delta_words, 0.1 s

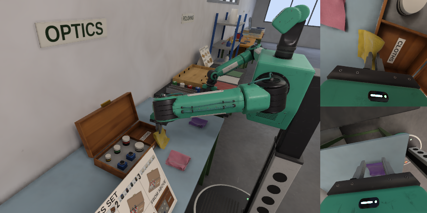R 426 692 1415, -7 99 -12, 89 1 -46, 50. L 36 744 1016, 1 100 0, -93 1 37, 9. Base. Camera 829, 3 48 88, 100 -6 0

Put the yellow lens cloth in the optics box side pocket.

R right 0 L left 21 down 4 away 9 cw 4 close 5 B500500500
